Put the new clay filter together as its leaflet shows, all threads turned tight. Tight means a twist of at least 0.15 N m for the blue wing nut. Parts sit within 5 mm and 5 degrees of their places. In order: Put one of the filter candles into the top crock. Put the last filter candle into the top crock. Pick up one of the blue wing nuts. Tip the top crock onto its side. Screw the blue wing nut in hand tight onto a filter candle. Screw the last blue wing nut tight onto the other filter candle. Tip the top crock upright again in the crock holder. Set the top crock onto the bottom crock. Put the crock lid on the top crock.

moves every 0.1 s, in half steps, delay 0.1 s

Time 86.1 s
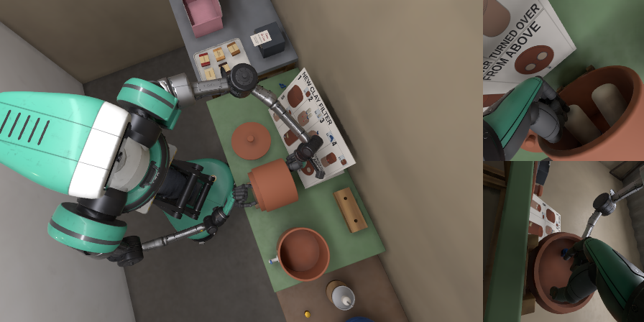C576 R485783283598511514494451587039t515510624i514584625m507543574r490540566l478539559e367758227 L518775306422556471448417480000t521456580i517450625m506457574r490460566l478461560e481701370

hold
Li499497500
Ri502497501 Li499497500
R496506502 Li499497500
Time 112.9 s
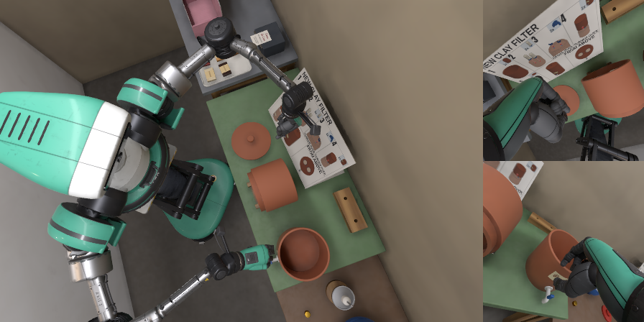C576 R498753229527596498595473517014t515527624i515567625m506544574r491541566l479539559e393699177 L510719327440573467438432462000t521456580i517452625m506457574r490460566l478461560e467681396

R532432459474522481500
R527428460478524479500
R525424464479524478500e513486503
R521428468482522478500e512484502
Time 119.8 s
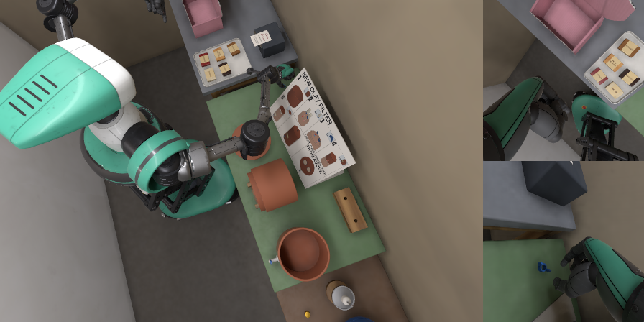C576 R525788416528595486546499589014t515527624i515567625m506544574r491541566l479539559e490711322 L400719453510573432514432428000t521456580i517452625m506457574r490460566l478461560e319681437

R500500500500500500500
R500498500
hold
hold
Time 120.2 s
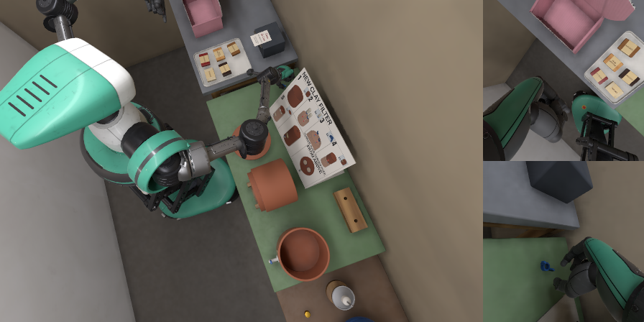C576 R525790416528595486546500589014t515527624i515567625m506544574r491541566l479539559e489711323 L400719453510573432514432428000t521456580i517452625m506457574r490460566l478461560e319681437

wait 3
R500498500
hold
hold
R502514501500498500500t500505500i500496500
R506530502
R504542501i500495500
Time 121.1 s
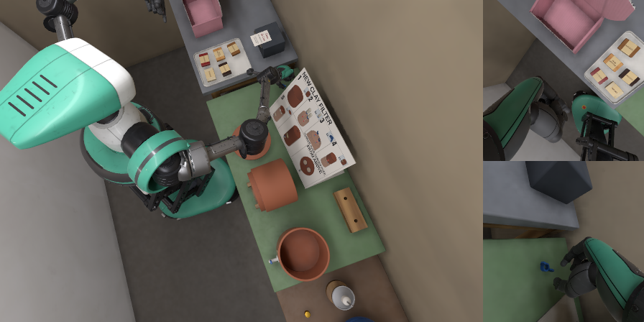C576 R525791416528595486545500589011t515529624i515566625m506544574r491541566l479539559e488713324 L400719453510573432514432428000t521456580i517452625m506457574r490460566l478461560e319681437

R503538503t500504500i500495500
R500524500t500504500i500495500
R500508500t500504500i501495500
Rt500504500i501495500
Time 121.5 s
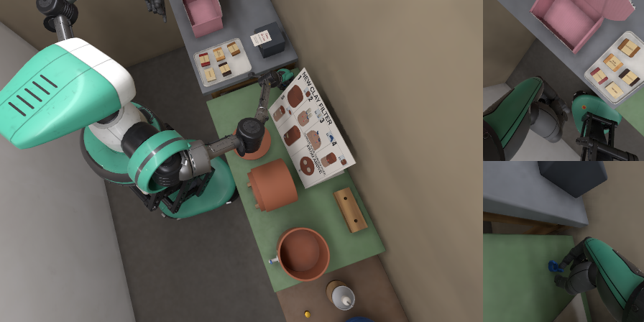C576 R526798417528595486545500589004t515533624i515560626m506544574r491541566l479539559e486715326 L400719453510573432514432428000t521456580i517452625m506457574r490460566l478461560e319681437

Rt500504500i501495500
Rt500504500i500495500
Rt500504500i500495500
Rt500501500i500498500
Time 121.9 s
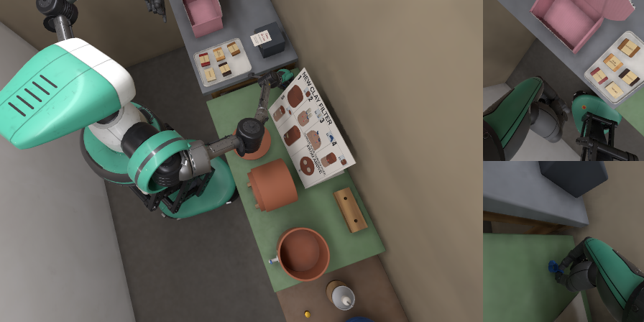C576 R526798416528595486545500589000t515537624i516555626m506544574r491541566l479539559e486715326 L400719453510573432514432428000t521456580i517452625m506457574r490460566l478461560e319681437

R500498500t500504499i501495498r500500499
R500490500t501508497i502490496m501500497r499500497l500500498
R500478500t502513495i502490496
R501452498t502514495i501493497m500500497r500500497l501500497
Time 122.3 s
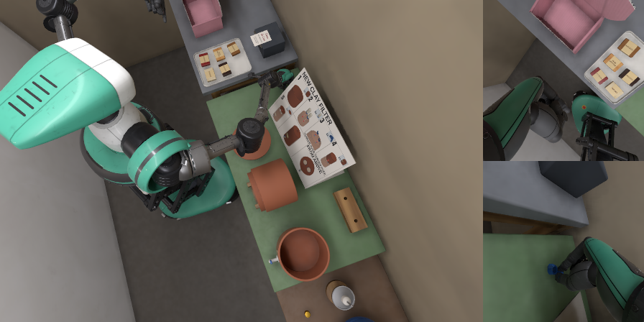C576 R526797416528595486545500589000t515537625i517551625m506544573r490541565l479539559e486715326 L400719453510573432514432428000t521456580i517452625m506457574r490460566l478461560e319681437

R500428500t502513496i501494497m500500497r500500497
R498404499500498500500i501494497m500500497l501501498e530452473
R491392495501496498500i501494497m500500497r500500497l500500498e531446469
R480388489504494495500e531448456
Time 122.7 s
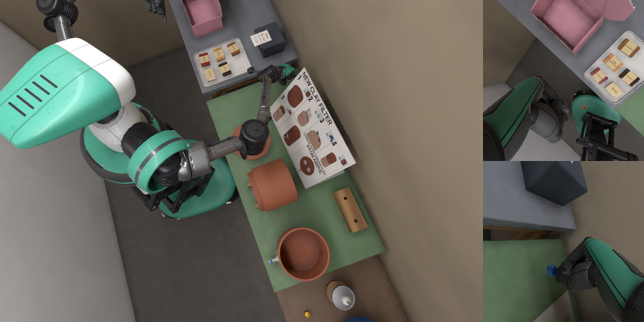C576 R526785417528595486545500590000t515536625i517550625m506544569r490541561l479540556e491709322 L400719453510573432514432428000t521456580i517452625m506457574r490460566l478461560e319681437

R466390485509492492500i501495497m500500497r500501497l500500498e529456446
R451398478513486487500e527464439
R442402473516484484500i501495497m500500497r500501497l500501498e522468435
R439410470515482482500e517474436
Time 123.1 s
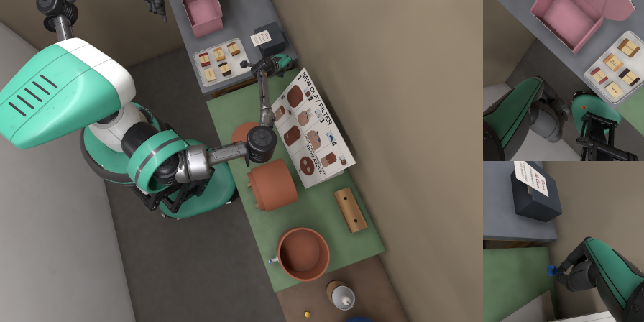C576 R520763414534594494539492592000t515536625i517550625m506544566r490541558l479540553e497700311 L400719453510573432514431429000t521456580i517452625m506457574r490460566l478461560e319681437

R439418470517480480500t503513495i501495497m500501498r500501498l500501498e512478442
R439428473518478478500
R440434472519478480500
R440442472521476478500
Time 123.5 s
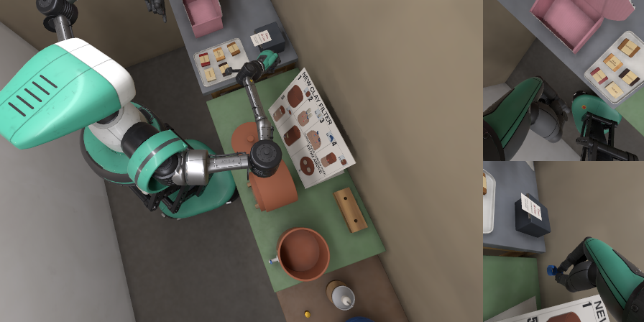C576 R508746409547588510524476594000t515536624i517550625m506545563r490542556l478541551e499696299 L400719453510573432514432428000t521456580i517452625m506457574r490460566l478461560e319681437

R445448473521476478500
R454460477517480480500
R466472485513486485500
R481486492506492492500
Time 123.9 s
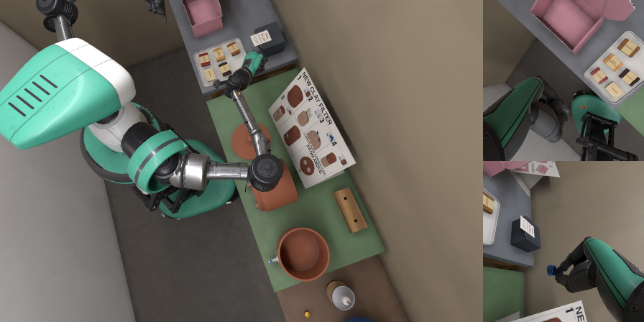C576 R498735405556577529505462592000t515536624i517550625m506545563r490542556l478541551e499696289 L400719453510573432514432428000t521456580i517452625m506457574r490460566l478461560e319681437

hold
hold
R500500500
hold
B500500498
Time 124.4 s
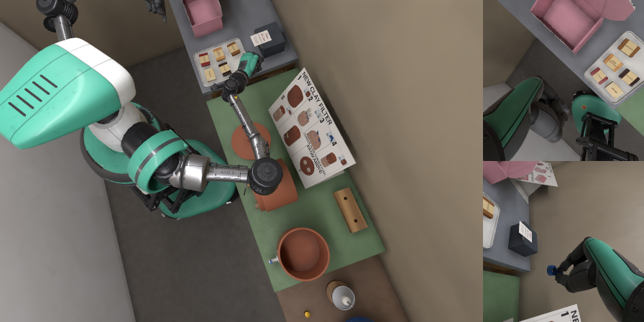C576 R495733404557575533500459591000t515536624i517550625m506545563r490542556l478541551e499696287 L400719453510573432514432428000t521456580i517452625m506457574r490460566l478461560e319681437

B500499493
B500498484
B500496475
B499495465
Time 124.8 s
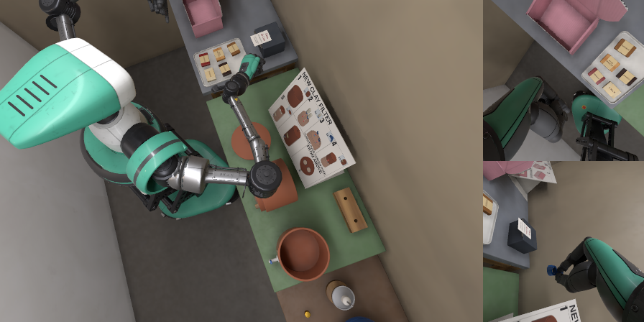C576 R498733400559575532503459591000t515536624i517550625m506545563r490542556l478541551e499696284 L403719452508573432512432428000t521456580i517452625m506457574r490460566l478461560e322681438

Rt504514496i501495497r499501500l500501500 B499494457
B499493448
B499492441
B499491434
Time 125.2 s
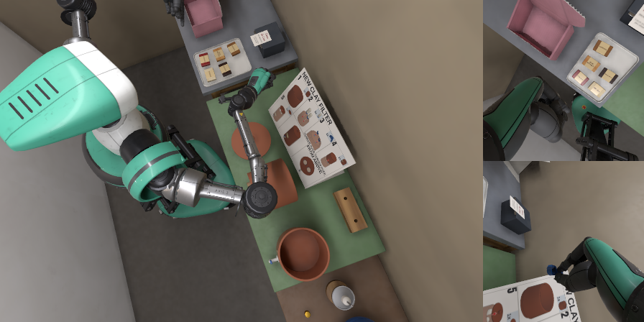C576 R508733383562575524514459590000t516536625i518550625m506545563r490543556l478542551e495696269 L421719446499573431503432427000t521456580i517452625m506457574r490460566l478461560e337681442

B499490428
B499489423
B498489418
Ri500496497 B498489415
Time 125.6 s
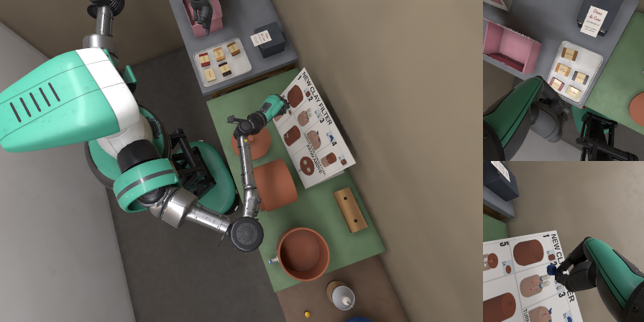C576 R521733348566575509535459584000t516537625i518550625m506545563r490543556l478542551e480696238 L451719430484573433486432428000t521456580i517452625m506457574r490460566l478461560e370681445

B498488412
B498488410
Ri502490496 B498488409
B498488410
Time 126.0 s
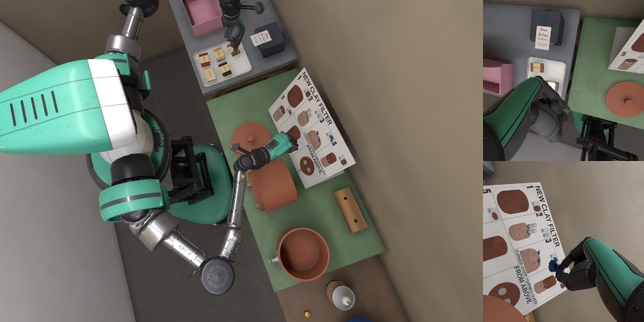C576 R525733309566575493554459573000t516540624i517555625m506545563r490543556l478542551e458696212 L477719405468573440469432434000t521456580i517452625m506457574r490460566l478461560e403681440

B498487412
B498488414
B498489417
B498490420
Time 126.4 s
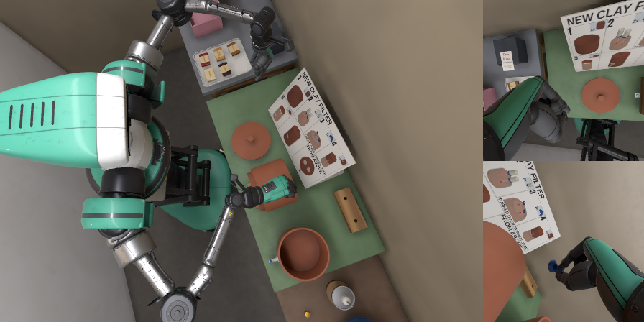C576 R521733275563575479569459560000t517540624i517554626m506545563r490543556l478542551e439696197 L494719379456573448456432442000t521456580i517452625m506457574r490460566l478461560e426681431

B499490426
B499490432
B499491439
Rt502509497i501489496 B499492445
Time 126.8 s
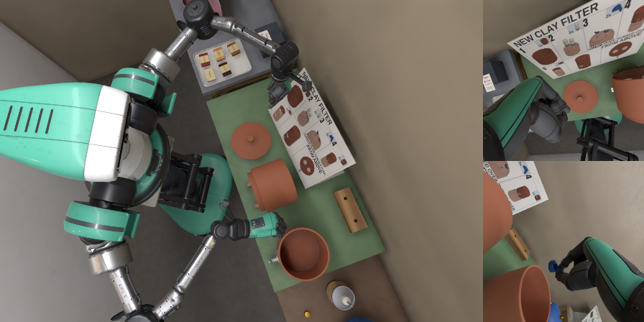C576 R511733245558575467579459545000t517540624i517554626m506545563r490543556l478542551e413696184 L506719352446573458445432452000t521456580i517452625m506457574r490460566l478461560e450681415

B499494453
B499495462
B499496471
B500497480
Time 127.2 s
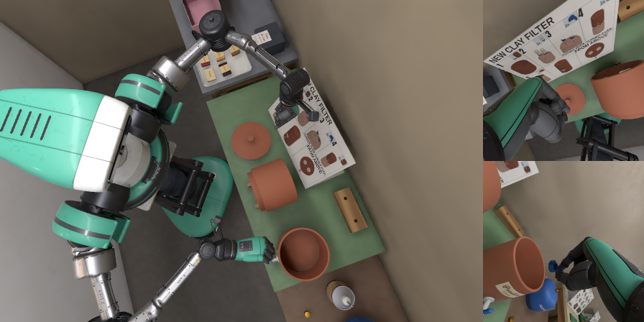C576 R501733227553575460584459535000t517540624i517554626m506545563r490543556l478542551e396696179 L509719334441573465439432459000t521456580i517452625m506457574r490460566l478461560e463681403

B500499489
hold
hold
hold
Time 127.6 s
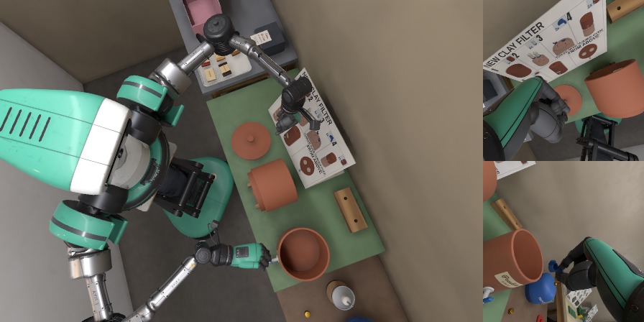C576 R499733223552575458585459533000t517540624i517554626m506545563r490543556l478542551e391696178 L510719330440573466438432461000t521456580i517452625m506457574r490460566l478461560e466681399

hold
hold
R496506505496492502500 L515512482495502503500
R491512514492484504500t501509497 L532528464488506505500
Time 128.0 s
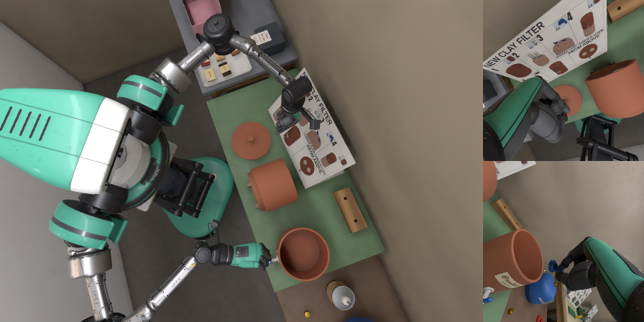C576 R499733224552575459585460534000t517540624i517554626m506545563r490543556l478542551e390696178 L511720330440572466439431462000t521456580i517452625m506457574r490460566l478461560e467681399

R486518520489474507500 L550544443481510508500
R484522523486468507500 L559552432478512508500
R482524524486464507500 L562558424477512509500
R481526526486464504500 L564560423475512511500
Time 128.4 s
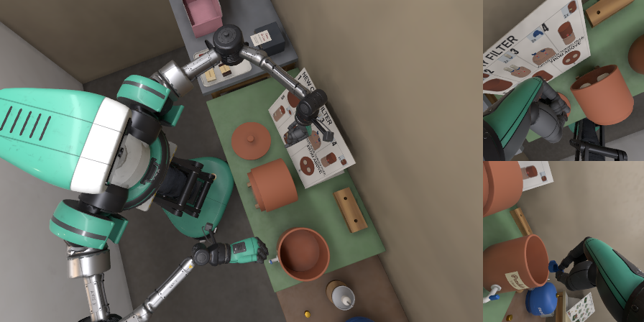C576 R496737228556574462579466551000t516540624i517554626m506545563r490543556l478542551e388695177 L520728319433564462441424475000t521456580i517452625m506457574r490460566l478461560e473683391

R481524526487464503500 L561560426477512509500
R480526527487464503500 L555564431478510508500
R480524527487464503500 L536572444481508505500e526534425
R479526529489464501500 L516580459486506504500e513536446
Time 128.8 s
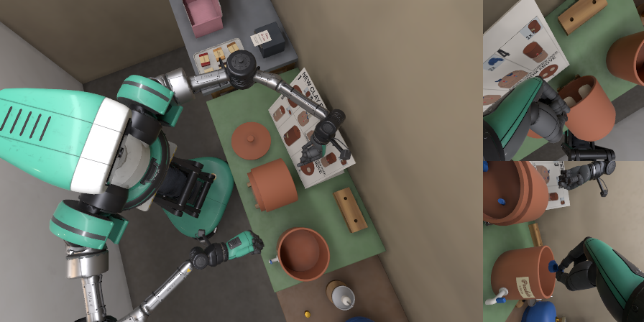C576 R493742234563572470564474572000t516540624i517554626m506545563r490543556l478542551e385694176 L531739304425552459446416492000t521456580i517452625m506457574r490460566l478461560e482690373

R480526527490462500500 L503586471490504502500e504538464
R480526527491462498500 L495588475493502502500
R481524526490464497500 L494584476494502501500
R481526526490464497500 L495578475
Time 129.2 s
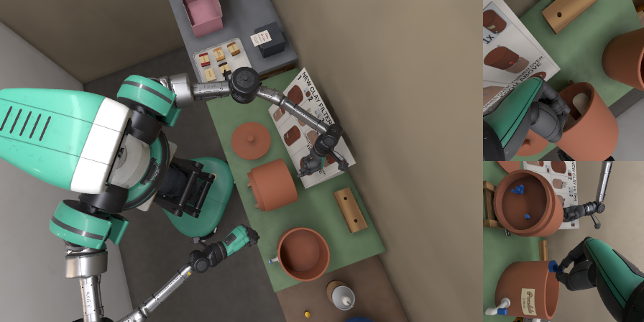C576 R489748240570569484541480589000t516540624i517554626m506545563r490543556l478542551e384692176 L531758297422547458448415500000t521456580i517452625m506457574r490460566l478461560e483700361

R484522523487464497500 L497570472
R486520520484464497500 L497564472
R488518518483466496500 L498552477
R487516515483468496500 L500538484
